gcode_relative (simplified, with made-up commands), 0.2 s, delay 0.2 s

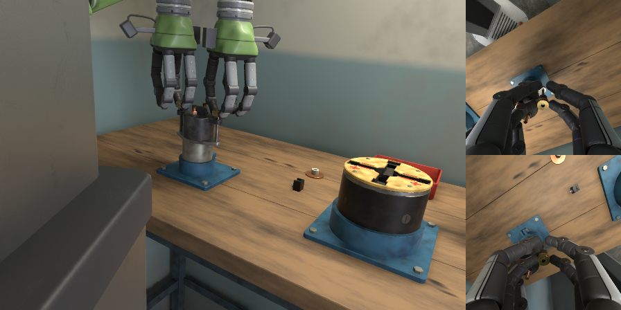R 448 -120 138, -1 0 -100, -84 -54 0, 6, tips 18 -11 145, 18 10 145, -18 17 146, -18 -17 147. L 470 -14 139, 0 0 -100, 84 54 0, 6, tips 18 12 145, 18 -10 145, -18 -17 146, -18 17 147. Camera -175 -173 274, 94 6 -34, 9 -99 7

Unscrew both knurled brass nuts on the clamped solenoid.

T1 G91 G1 X-3.0 Y-0.8 Z0.2 A0.0 B0.0 C-8.5 S15.2
T1 M100 (thumb) 0.0 -9.3 1.7
T1 M100 (index) 0.0 10.8 2.6
T1 M100 (middle) 0.0 10.1 2.5
T1 M100 (ring) 0.0 -11.1 2.6
T2 G91 G1 X2.2 Y0.7 Z-0.1 A0.0 B0.0 C-8.5 S15.6
T2 M100 (thumb) 0.0 8.7 1.7
T2 M100 (index) 0.0 -11.9 2.5
T2 M100 (middle) 0.0 -10.2 2.1
T2 M100 (ring) 0.0 11.4 2.6
